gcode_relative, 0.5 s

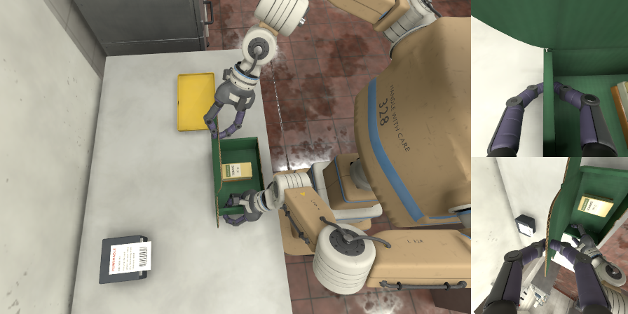R 528 -38 286, 41 38 -83, -89 -3 -46, 0, tips 0 -7 145, 0 6 145. L 523 113 23, 68 3 -73, 3 -100 -1, 4, tips 0 12 144, 0 -9 146. Base. Camera 510 262 867, -3 -38 -93, -100 7 1

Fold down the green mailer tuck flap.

T1 G91 G1 X-7.8 Y-1.0 Z-28.5 A7.8 B-26.8 C5.9 S0.3
T1 M100 (thumb) 0.0 1.1 -0.5
T1 M100 (index) 0.0 0.4 1.4
T2 G91 G1 X0.1 Y-0.6 Z0.0 A0.0 B0.0 C0.0 S0.0
T2 M100 (thumb) 0.0 1.1 0.7
T2 M100 (index) 0.0 -0.1 0.1
